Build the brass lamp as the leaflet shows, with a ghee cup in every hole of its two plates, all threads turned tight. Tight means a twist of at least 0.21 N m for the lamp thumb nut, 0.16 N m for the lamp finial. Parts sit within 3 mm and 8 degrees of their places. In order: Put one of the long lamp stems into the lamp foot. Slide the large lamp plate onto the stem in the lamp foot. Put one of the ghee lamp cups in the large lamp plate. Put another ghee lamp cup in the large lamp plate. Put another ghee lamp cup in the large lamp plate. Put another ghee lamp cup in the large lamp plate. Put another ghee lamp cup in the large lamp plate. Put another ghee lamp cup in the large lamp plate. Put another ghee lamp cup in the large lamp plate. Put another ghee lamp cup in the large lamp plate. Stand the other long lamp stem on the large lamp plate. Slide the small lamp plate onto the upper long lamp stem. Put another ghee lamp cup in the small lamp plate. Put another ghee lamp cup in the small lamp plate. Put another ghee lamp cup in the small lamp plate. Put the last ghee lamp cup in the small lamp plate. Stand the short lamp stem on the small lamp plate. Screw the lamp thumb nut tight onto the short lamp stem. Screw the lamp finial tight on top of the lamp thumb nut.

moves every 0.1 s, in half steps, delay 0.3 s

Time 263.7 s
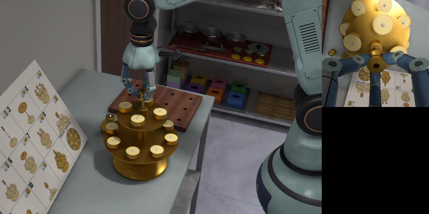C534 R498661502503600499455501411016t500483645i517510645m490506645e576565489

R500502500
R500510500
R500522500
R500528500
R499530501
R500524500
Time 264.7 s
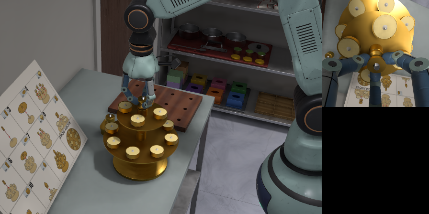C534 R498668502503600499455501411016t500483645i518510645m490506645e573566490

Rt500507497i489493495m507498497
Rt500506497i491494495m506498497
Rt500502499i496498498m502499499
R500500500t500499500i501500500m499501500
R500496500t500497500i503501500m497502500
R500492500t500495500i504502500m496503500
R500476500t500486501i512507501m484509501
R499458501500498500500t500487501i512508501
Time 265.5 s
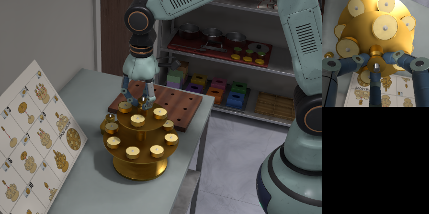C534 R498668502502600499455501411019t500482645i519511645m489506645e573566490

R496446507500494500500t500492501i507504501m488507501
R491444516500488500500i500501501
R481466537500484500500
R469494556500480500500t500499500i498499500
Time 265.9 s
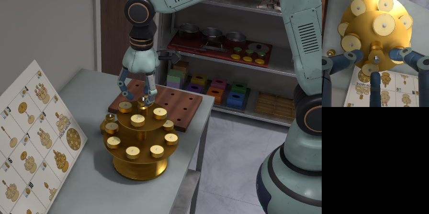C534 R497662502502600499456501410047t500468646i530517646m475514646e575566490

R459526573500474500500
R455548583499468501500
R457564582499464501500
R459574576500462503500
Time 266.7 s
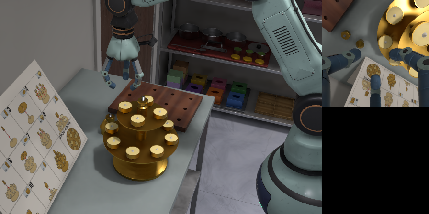C534 R483671529502600499495499400050t500467646i528517646m472516646e559575500

R471594557502466504500
R473590551500470503500
R477582541500476503500
R483570531501484501500
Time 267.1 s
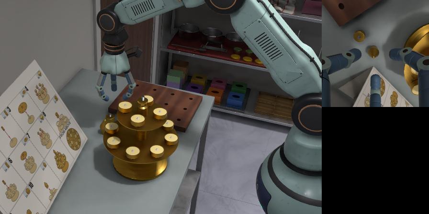C534 R476690542501600500523499403050t500467646i528517646m472516646e547588509

R491554519501490501500
R496540507
R499522501
hold
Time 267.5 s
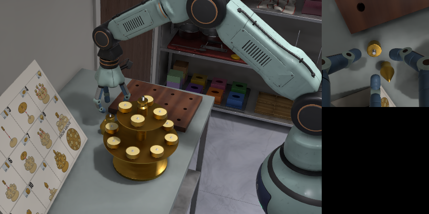C534 R471707551501600500538499408050t500467646i528517646m472516646e539601517

hold
hold
R500518497t500504500i496498500m503498500
R501536496
R501536496t500504500i496498500
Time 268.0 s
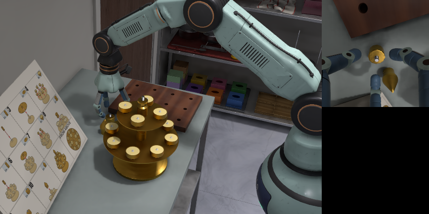C534 R471711551500600500539500408050t500467646i528517646m472516646e537604518

R501526499t500504500i496498500m503498500
R500516500t500504500i496498500m503498500
R500508500t500504500i496497500
R500504500t500504500i496497500m503498500
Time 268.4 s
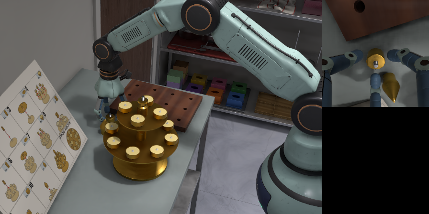C534 R471716550500600500539500408042t500471646i525515646m474515646e536606518

Rt500504500i496497500m503498500
Rt500504500i498499500
Rt500499501i501500500m503498501
Rt500499500m503498500
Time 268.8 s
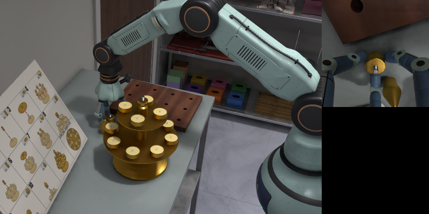C534 R471719550500600500539500408033t500476646i521512647m477513646e535608518

Rm504498501
Rm502499500
Rt500505499i494497498m504498498
Rt500507498i491496497m507496496
Ri491495496m507496496
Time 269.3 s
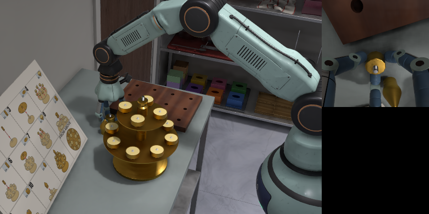C534 R471719550500600500539500408030t500476647i521512647m481511647e535608518

Rt500507497i491495496m509495496
Rt500508497i490494495m510495495
hold
R500496500
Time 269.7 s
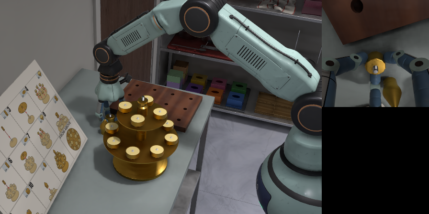C534 R471719550500600500539500408027t500478646i519511646m482510646e535608518

R500478500
R501454499
R505430488500494500500
R514414475500488500500i490493495m511495495
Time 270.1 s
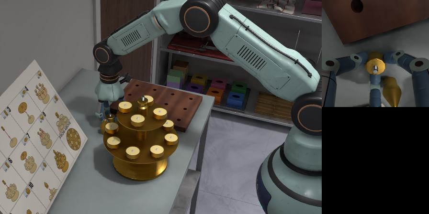C534 R471718550500600500539500408027t500478646i519511646m482510646e535607518

R522402460500484500500t500510496i488492494m512494494
R528400450500480500500t500511495i487492493m513493493
R531400442500478500500i486491493m514493493
R532404440499478499500t500511495
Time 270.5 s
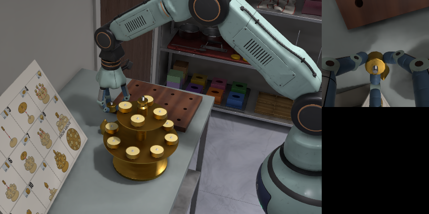C534 R473702547500600500545500411026t500478646i519511646m482510646e540598515

R536406436499476499500
R537410431500474497500
R541414427500474497500
R542422422499476499500
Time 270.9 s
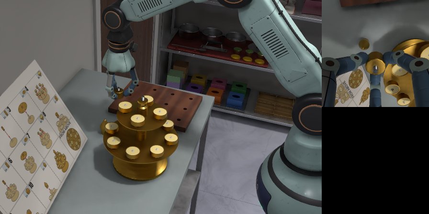C534 R480681535499600500559501419026t500479646i519511646m483510646e552582506

R545430417499478499500
R547440414499480499500
R543456421499484499500
R536472436499488499500
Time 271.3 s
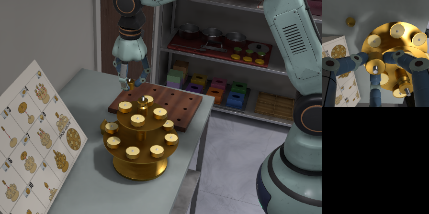C534 R489663518499600501572501431026t500479646i519511646m483510646e566571496

R520496459
R509516481
R502516494
R501506499
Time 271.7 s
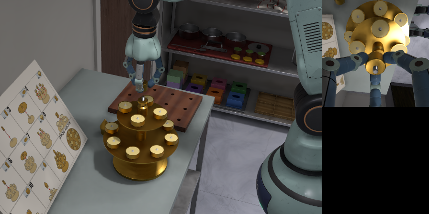C534 R498655503499600501579501439026t500479646i519511646m483510646e579564489

hold
hold
hold
hold
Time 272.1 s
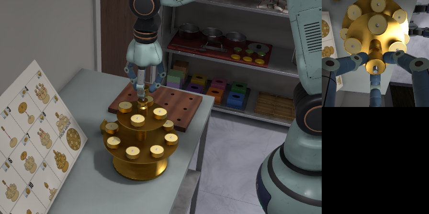C534 R499658502500600500579500439026t500479646i519511646m483510646e579564489

R499502499503498500500
R499506499
R500508500
R500510500
R500510500
R500508500
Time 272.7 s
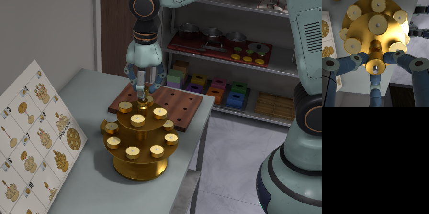C534 R499658502500600501580501440026t500479646i519511646m483510646e579564489

R500508500
R500506500
hold
Ri485492493m513493494
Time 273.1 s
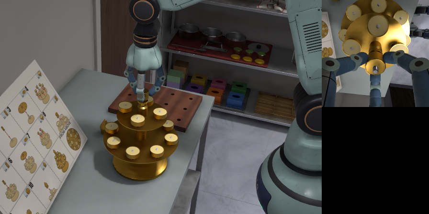C534 R499661502500600501580501440026t500479646i519511646m483510646e578564489

hold
R500500500500504500500
R500500500500518500500
R499500501500538500500
R499500501500568500500
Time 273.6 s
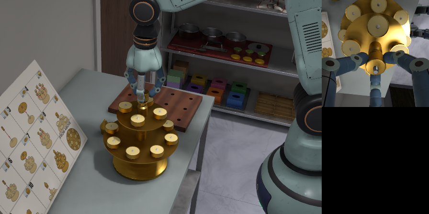C534 R499661502500600501580501440026t500479646i519511646m483510646e578564489

R500500500501596501500
R500500500501608501500
R500500500500610500500
R500500500500612500500
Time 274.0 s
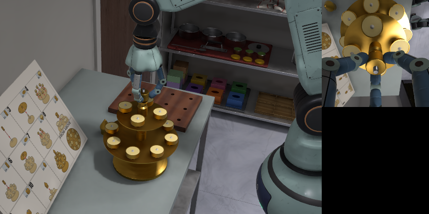C534 R499661502500600501559501419026t500479646i519511646m483510646e578564489

R500500500500610500500
R500500500500610500500
R500500500500610500500
R500500500500610500500
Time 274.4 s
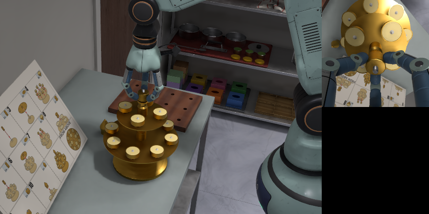C534 R499661502500600501481501402026t500479646i519511646m483510646e577564489

R500500500500610500500
R501500499500612500500
R500500497500612500500
R500500497500612500500
